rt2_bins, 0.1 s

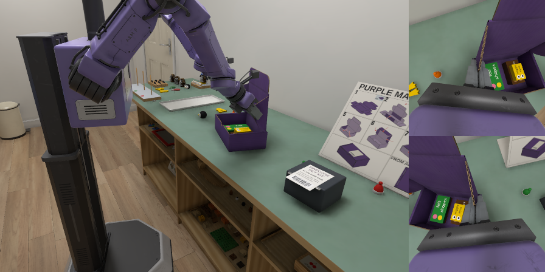R 581 -117 951, 69 23 -68, 33 -94 1, 6. L 581 127 950, 69 -23 -69, -32 -95 -1, 6. Base. Camera 225 -967 1274, 17 89 -42, 98 -18 1

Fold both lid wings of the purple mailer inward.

0 126 132 127 128 123 110 255 126 124 127 127 123 144 255 128 128 128
